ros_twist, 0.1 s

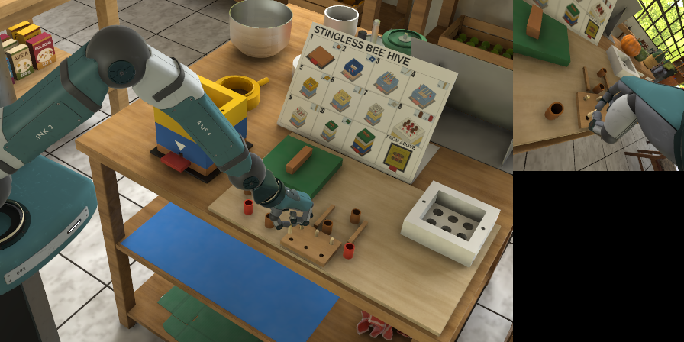R 461 444 57, 1 0 -100, 69 73 1, 0, tips 18 36 106, 19 54 108, 7 45 65. Base. Camera 850 -429 1053, -37 66 -66, 86 52 4

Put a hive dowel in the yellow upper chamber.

twist: {linear: {x: -0.139, y: 0.053, z: 0.087}, angular: {x: -0.08, y: 0.04, z: 0.26}}
gripper: {position: 0.000}
thumb: {thumb_x: 0.000, thumb_y: 0.000, thumb_z: 0.000}
index: {index_x: 0.000, index_y: 0.000, index_z: 0.000}
middle: {middle_x: 0.000, middle_y: 0.000, middle_z: 0.000}
cmd_vel: {linear: {x: 0.000, y: 0.000}, angular: {z: 0.00}}
